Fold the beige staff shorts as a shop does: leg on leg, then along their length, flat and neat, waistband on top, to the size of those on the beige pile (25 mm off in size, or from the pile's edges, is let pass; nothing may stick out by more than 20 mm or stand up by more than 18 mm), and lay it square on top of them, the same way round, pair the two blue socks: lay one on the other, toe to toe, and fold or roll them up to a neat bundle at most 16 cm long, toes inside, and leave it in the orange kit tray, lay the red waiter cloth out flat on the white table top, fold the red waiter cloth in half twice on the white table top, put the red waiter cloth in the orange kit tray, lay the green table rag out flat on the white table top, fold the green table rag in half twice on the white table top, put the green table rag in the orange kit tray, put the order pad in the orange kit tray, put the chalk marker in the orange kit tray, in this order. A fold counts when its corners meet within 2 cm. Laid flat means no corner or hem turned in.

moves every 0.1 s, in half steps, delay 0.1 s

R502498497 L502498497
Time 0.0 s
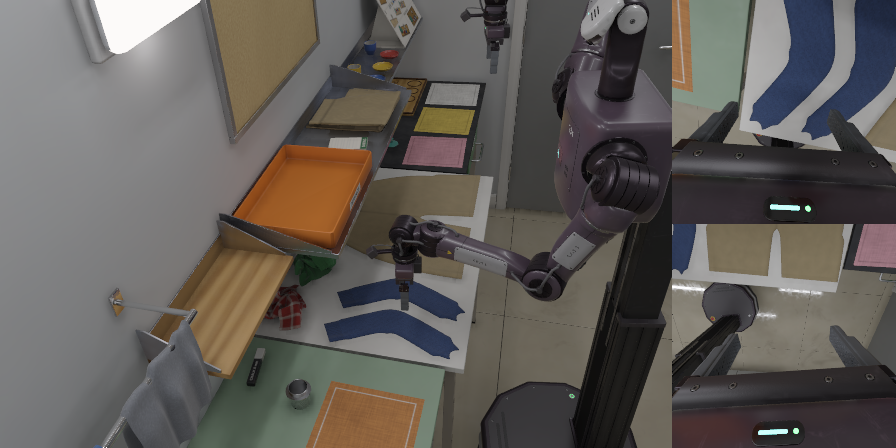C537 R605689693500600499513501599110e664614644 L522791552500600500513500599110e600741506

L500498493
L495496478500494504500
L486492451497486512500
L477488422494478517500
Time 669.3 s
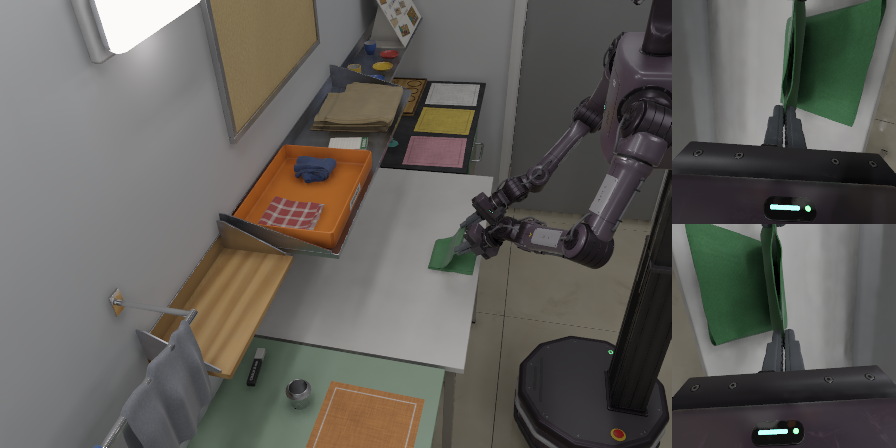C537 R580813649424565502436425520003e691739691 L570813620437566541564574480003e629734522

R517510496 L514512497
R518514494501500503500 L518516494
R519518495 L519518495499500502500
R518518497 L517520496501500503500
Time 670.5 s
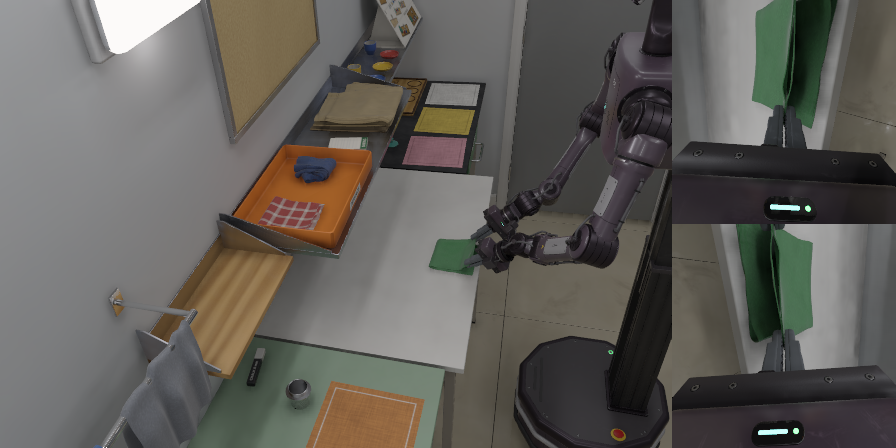C537 R589825647422562502439423519003e694741686 L578826618434562542561577481003e634739527

R506506499502500501500 L506506499
L501502498
L501500498
hold
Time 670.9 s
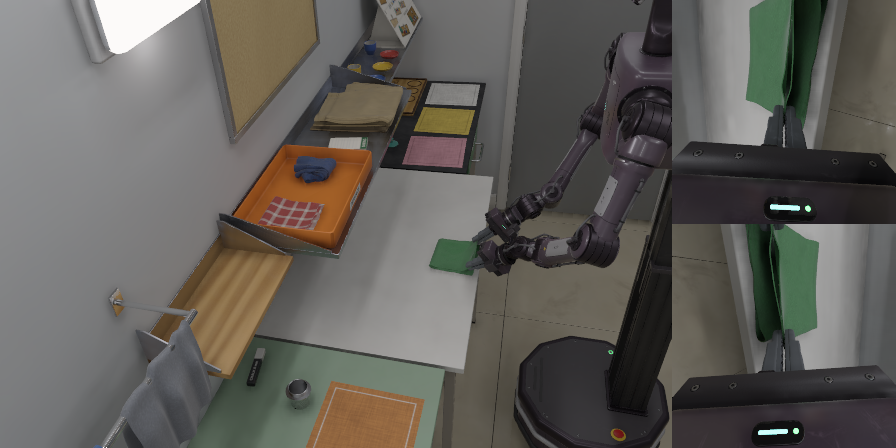C537 R590827647421562502440422518003e694742685 L579828618434562542560577481003e635739528

hold
R502498501500500500513 L500498500499500502513
R500498500500500500521 L500496500499500502521
R496494502 L497492501
R493488503 L493490500
R493488503 L492488502
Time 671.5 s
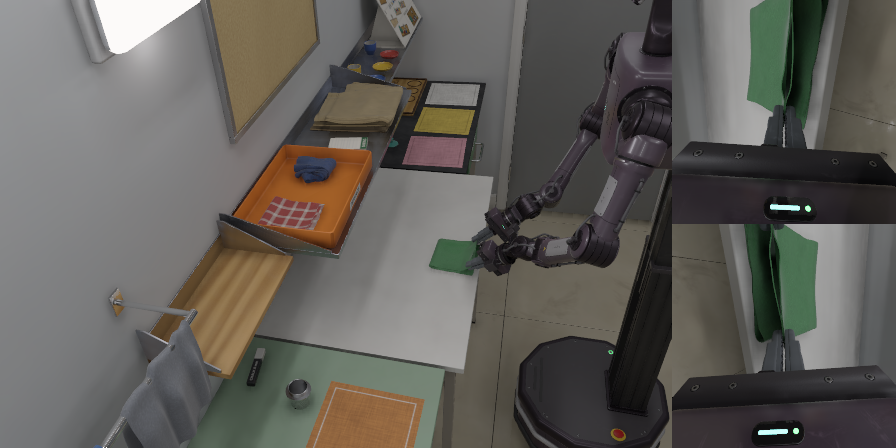C537 R589826647421562502440422518003e694741685 L579828618433562542560578481003e635739528

R497490501 L496490502
R507494500 L507492497
R520496498 L518494490
R527494498 L523496486
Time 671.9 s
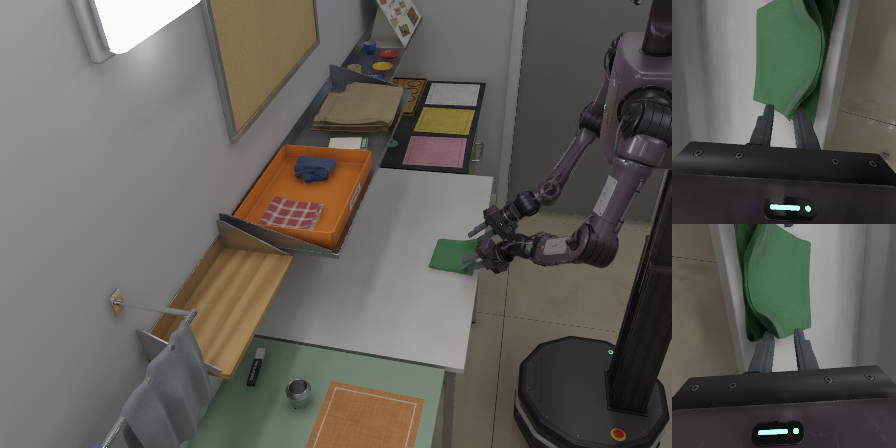C537 R588824648421562502440422518024e694741687 L578826618433562542560578481024e634739527

R527490498 L523492486
R525488497e510492514 L523488486
R523484500e509492515 L522484488
R516478501e509492515 L514478492
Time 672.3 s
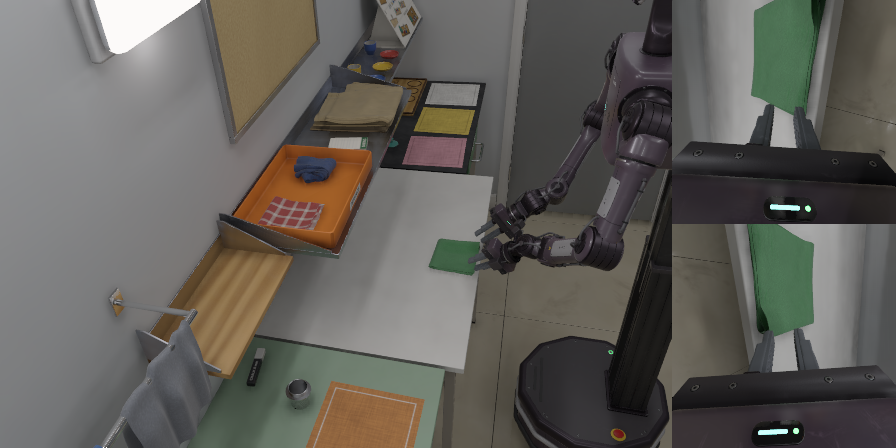C537 R594823647421562502440422518024e697740689 L583824615433562542560578481024e636738524

R510476499 L508474495
R499482497 L500482500
R489492495503498499504 L493490507497502501504
R476494490507494497500 L483492516493506500500e478494510
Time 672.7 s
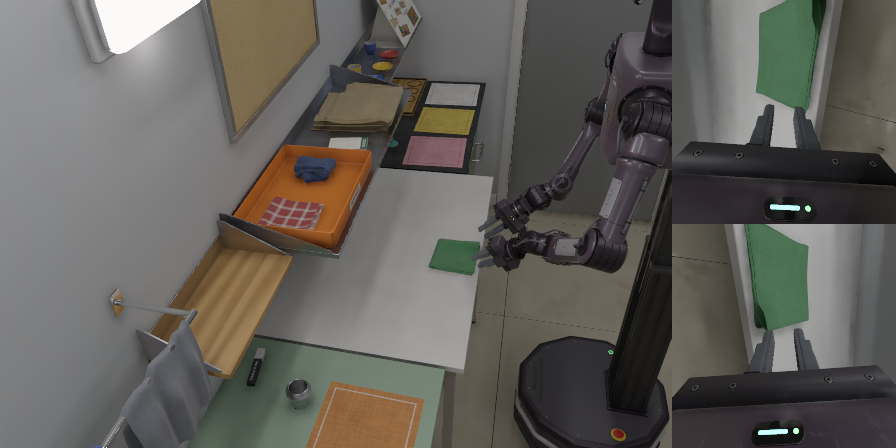C537 R596818647421562502440422518024e699738692 L584820614433562542560578481024e636737520

R465496488509492494507 L475492522491508499507
R457498485510492492500 L467496527489510498500
R455500486510490492510 L466498528488510500503
R457504485509490494500 L470502526488508500500
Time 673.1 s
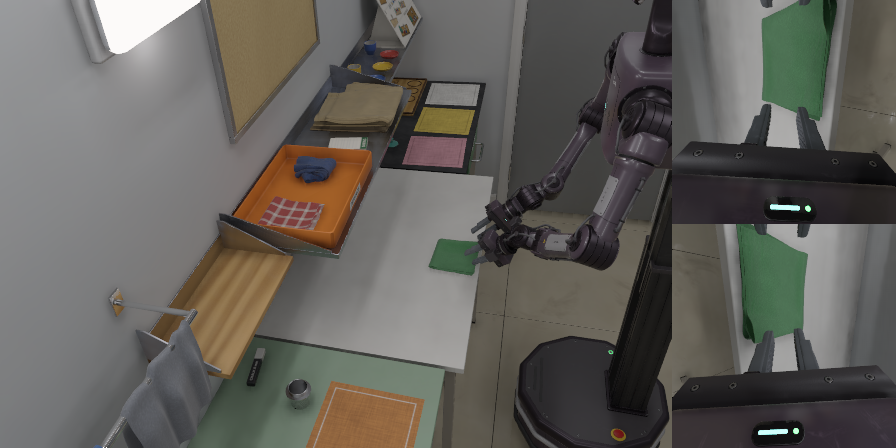C537 R588818645424565502436424510024e693739690 L579819619436565541559576472031e631736523

R463508491508492495500 L473504521491508499500
R476508492505494496500 L481504516493506500500
R486504496 L490502508
L498500503498502499500
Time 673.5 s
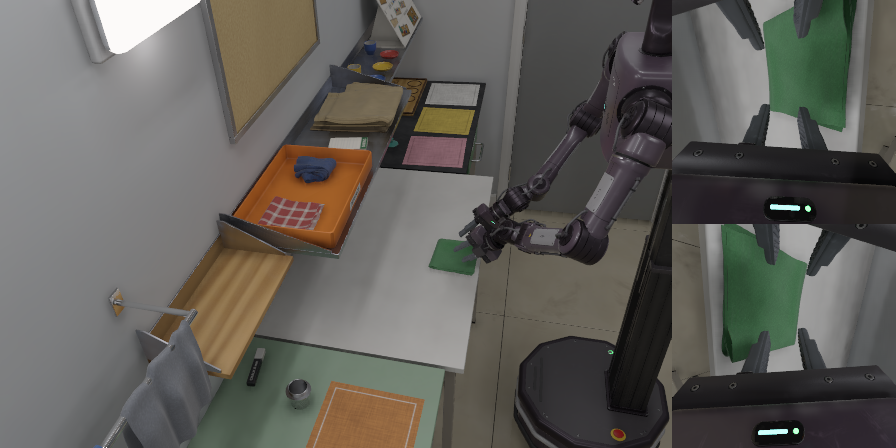C537 R580820643426568501432426502034e686740687 L572820624438568540557574464034e628736528

hold
R503500499
hold
hold
